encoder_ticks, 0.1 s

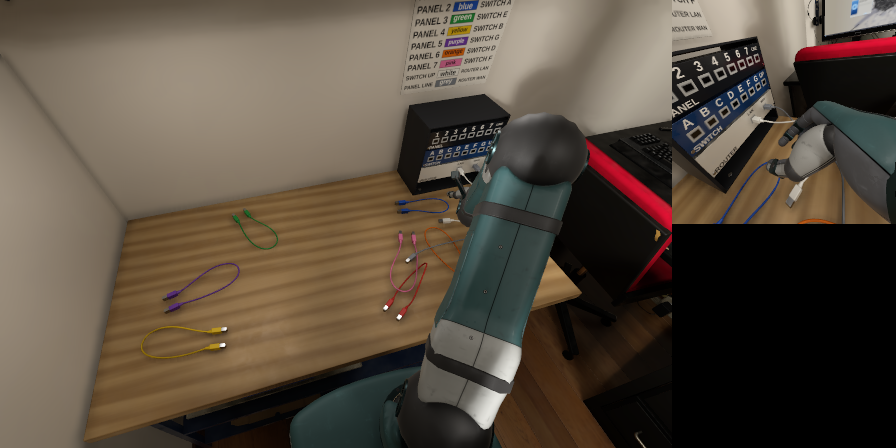R joints 38 39 112 -29 66, 590 -370 920, 77 9 -63, 9 -100 -4, 14, tips 15 26 124, 15 67 125, 6 43 76. Torso joints 613. Base. Head -15 49. Camera 15 153 1562, 64 -17 -75, -26 -97 0
2483,2492,3323,1715,2794,14,15,26,124,15,67,125,6,43,76,613,0,0,2048,1879,2602

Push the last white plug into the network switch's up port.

2488,2481,3298,1818,2609,14,15,26,125,15,67,125,6,43,76,613,0,0,2048,1880,2602
